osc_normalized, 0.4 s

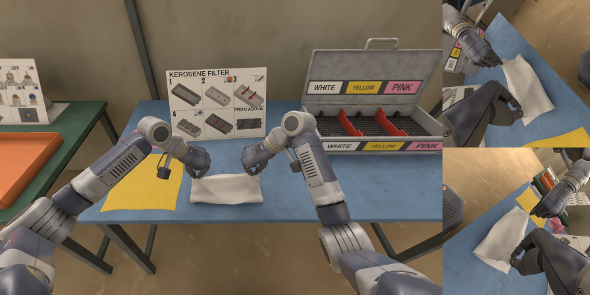R 529 -111 78, 16 -10 -98, -7 99 -11, 0, tips 15 39 124, 17 52 125, 7 45 63, -10 43 56, -22 42 51. L 518 81 75, 13 13 -98, -10 99 12, 0, tips 16 -40 125, 17 -53 126, 6 -45 63, -10 -43 56, -22 -41 51. Base. Head 0 45. Camera 116 0 616, 70 0 -71, 0 -100 0

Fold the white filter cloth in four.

[0.161, 0.016, -0.174, -0.112, 0.102, -0.023, 1.00, 0.000, 0.000, 0.000, 0.000, 0.000, 0.000, 0.000, 0.000, 0.000, 0.000, 0.000, 0.000, 0.000, 0.000, 0.000, 0.139, 0.007, -0.165, 0.093, 0.111, 0.007, 0.99, 0.000, 0.000, 0.000, 0.000, 0.000, 0.000, 0.000, 0.000, 0.000, 0.000, 0.000, 0.000, 0.000, 0.000, 0.000, 0.000, 0.000, 0.000, 0.000, 0.000]
